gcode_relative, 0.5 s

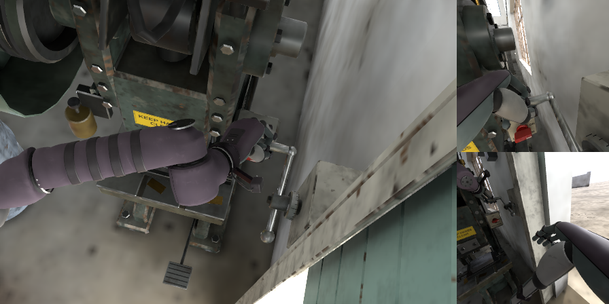R 482 -101 1038, 26 71 -65, 97 -19 18, 114, tips 15 -24 137, 21 109 141, 4 109 141, -13 110 136, -28 111 118. L 897 197 1135, 58 -18 -80, -67 -67 -33, 0, tips 16 -54 130, 21 -37 66, 5 -32 118, -7 -27 103, -23 -22 85. Camera 544 -53 1940, 30 33 -90, 85 -51 10

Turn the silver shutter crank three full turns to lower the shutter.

T1 G91 G1 X0.1 Y0.0 Z0.0
T2 G91 G1 X-74.5 Y-75.3 Z19.0 A-4.8 B4.3 C-0.2 S0.0
T2 M100 (thumb) -3.2 -0.8 -1.2
T2 M100 (index) -2.5 5.3 -5.8
T2 M100 (little) -0.9 -4.2 4.6
